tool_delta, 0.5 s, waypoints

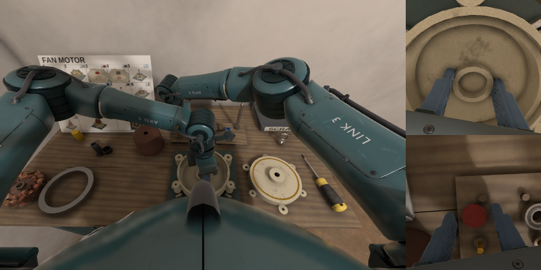R -103 446 451, -3 97 24, 99 -1 14, 44. L 4 446 228, 3 100 -4, 25 -5 -97, 46. Base. Head 0 49. Camera 489, 0 75 66, 100 0 0

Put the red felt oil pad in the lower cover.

R500500500 L500499509500500500491 B500500500
